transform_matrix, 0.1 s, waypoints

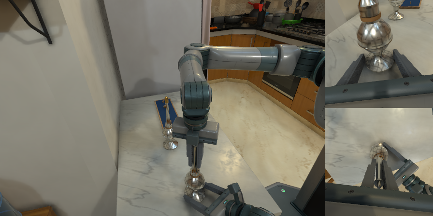R 621 -132 178, 0 0 -100, -76 65 0, 16. L 620 -128 17, 29 -84 -46, -95 -32 0, 78. Base. Camera 823 232 667, -24 -81 -54, -94 34 -9
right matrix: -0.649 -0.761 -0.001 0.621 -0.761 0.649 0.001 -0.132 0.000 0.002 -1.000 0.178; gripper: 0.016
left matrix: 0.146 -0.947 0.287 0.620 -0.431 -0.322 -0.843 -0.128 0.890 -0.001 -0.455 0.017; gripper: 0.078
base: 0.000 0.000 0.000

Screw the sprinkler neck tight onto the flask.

right matrix: -0.999 -0.052 -0.001 0.621 -0.052 0.999 0.001 -0.132 0.001 0.001 -1.000 0.178; gripper: 0.000
left matrix: 0.144 -0.947 0.288 0.620 -0.428 -0.322 -0.844 -0.128 0.892 -0.002 -0.452 0.017; gripper: 0.068
